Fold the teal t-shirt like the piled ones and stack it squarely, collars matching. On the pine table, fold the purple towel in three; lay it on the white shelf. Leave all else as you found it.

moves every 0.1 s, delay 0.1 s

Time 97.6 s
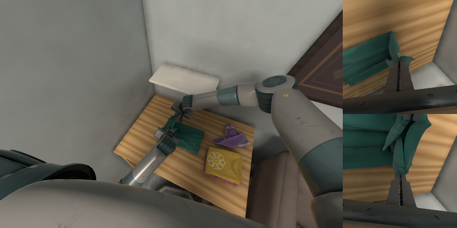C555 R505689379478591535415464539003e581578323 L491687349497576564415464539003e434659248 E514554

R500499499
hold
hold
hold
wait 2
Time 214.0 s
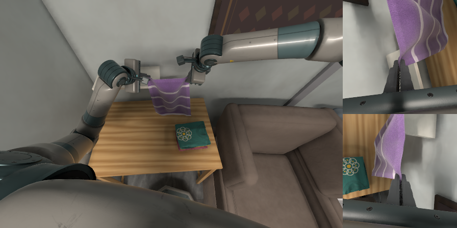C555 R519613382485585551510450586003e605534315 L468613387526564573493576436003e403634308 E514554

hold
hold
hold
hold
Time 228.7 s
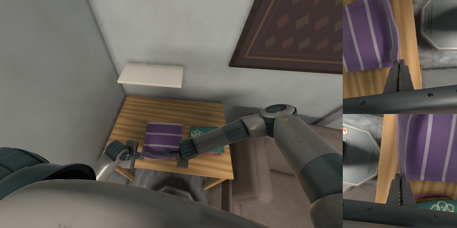C555 R508700312487598513512488599003e593597313 L454698314516597519489521403003e399649232 E514554

R502493514490500501500 L502494517487501501500
R502494514490500501500 L502495517487501501500
R502495514490500501500 L502495517487500501500e506505551
R501496514490500502500 L502496517488500502500e500500554
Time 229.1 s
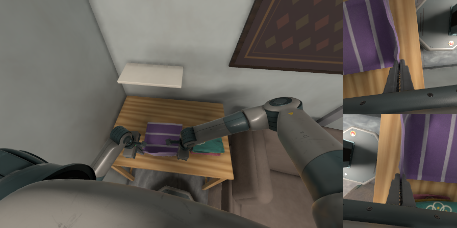C555 R509699316487599502512500599003e593591315 L454696320515599504488506401003e403653248 E514554

R501497514490500502500 L502498517488500502500e494495555
R502499515490500502500 L502500517487500502500e493492554
R502502515490500502500 L502502518487500501500e494490553
R502505516489500501500 L502505518487500501500e495489551
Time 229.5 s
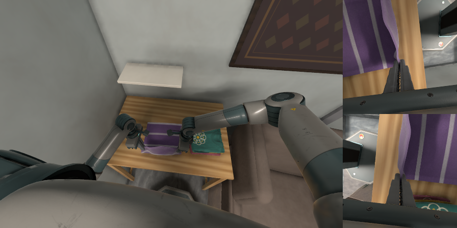C555 R509698321485598490512512599003e592589316 L455696326513599489489491401003e401650266 E514554

R502507516489500501500 L502507518488500501500e497487549
R502508515489500501500 L503509517488500502500e499486547
R502509515489500502500 L502510517488500502500e500486546
R502510514489500502500 L502511515488500501500e502486544
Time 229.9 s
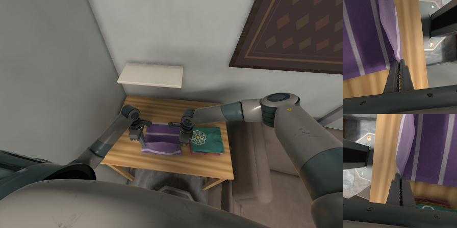C555 R510701327484596477512525596003e588592316 L456699332511596475489476404003e400646281 E514554

R502510512490500502500 L502511514489500501500e503487539
R501510510492500501500 L502511512491500501500e505488532
R501510509493500501500 L502511511493500501500e505489527
R501511508494500501500 L501512509494500501500e504489526
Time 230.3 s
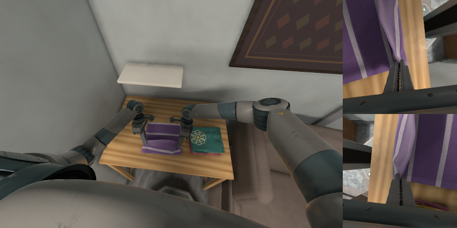C555 R510704331482592466511536593003e582597315 L456703337510592463489464407003e401642293 E514554

R502511508494500501500 L501513509494500501500e503488526
R502512507495500501500 L501513509495500501500e503487526
R501513508495500500500 L501513508495500500500e505487525
R501514507495500500500 L501514507495500500500e508489523
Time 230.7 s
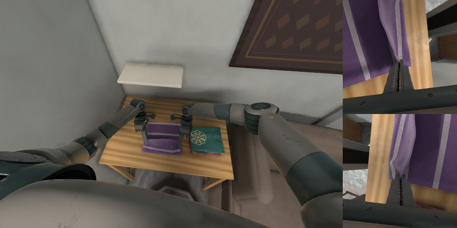C555 R511708334481590460510542590003e576602314 L457708340509590456489457410003e402638301 E514554

R500514506494500500500 L501515505494500500500
R501514504494500501500 L501516504494500501500
R501511502495500501500 L501513503
L501508501498500501500
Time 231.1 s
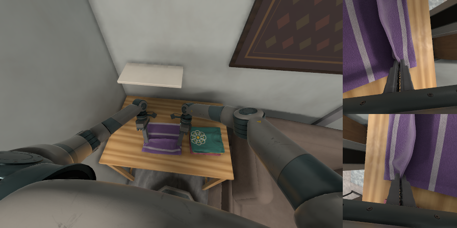C555 R511714337480586454510549587003e566608312 L457713342509586450489451414003e406637306 E514554

R501502499
L501500499
hold
hold
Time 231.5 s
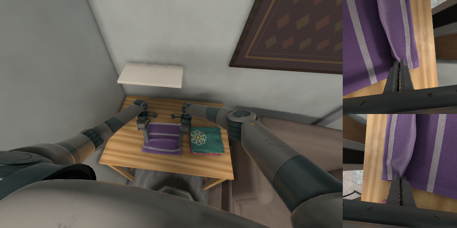C555 R511715337480586452510550586003e565609311 L457715343508586449490450414003e407637307 E514554

R501499499500500500510 L501499499500500500506
R500498499500500500515 L501499500500500500515
R500498500 L501498500
hold
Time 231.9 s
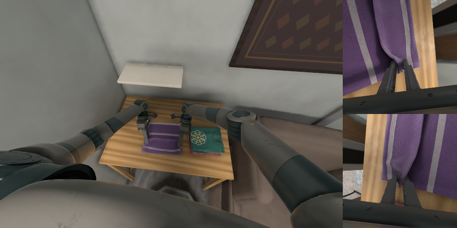C555 R510715337480586452510550586018e564609311 L457715343508586449490450414018e407636307 E514554

R501498501 L500498501
R501498501500500500504 L500498502500500500504
R501498502 L500498503
R501498503 L501498504
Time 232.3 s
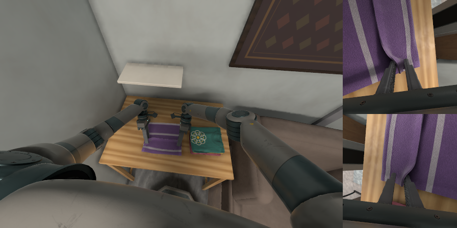C555 R510715338480586452510550586022e563609312 L457715344508586449490450414022e408636307 E514554

R501498505501500500500 L501498505501500500500
R502497506502500500500 L501497507502500500500
R502497508 L500497508
R502496510503500500500 L500497510503500500500
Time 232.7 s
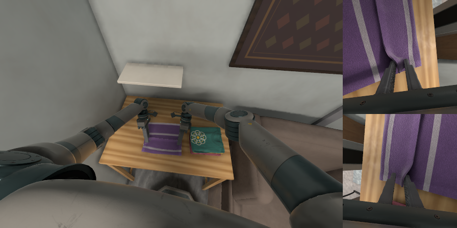C555 R511714340480586453510549586022e562608312 L457714346508586450490451414022e409636309 E514554

R502496512 L500497512
R502496514503500499503 L501496513503500500500
R502496515 L501495515
R502495516503500499500 L500495516503500500505
